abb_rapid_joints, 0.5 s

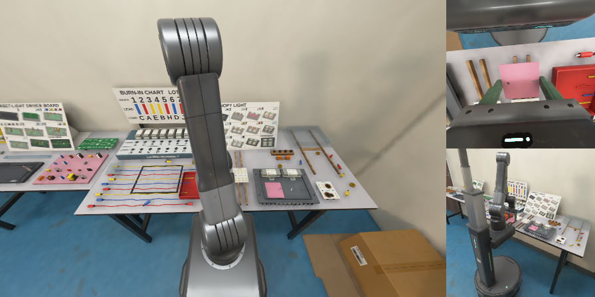R joints -19 31 137 0 12 18, 277 7 53, 0 0 -100, -2 100 0, 80. Torso joints 465. Base. Head 0 45. Camera -87 1 709, 71 0 -71, 0 -100 0
MoveAbsJ [-19.2,31.1,136.8,-0.5,12.3,18.5], vmax, fine, tool0;
g_MoveTo 79.5;
Set_torso [465.0];
Set_base [0.0,0.0,0.0];
Set_head [-0.1,44.9];

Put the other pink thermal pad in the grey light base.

MoveAbsJ [10.9,20.4,129.9,-0.2,29.6,-11.3], vmax, fine, tool0;
g_MoveTo 73.6;
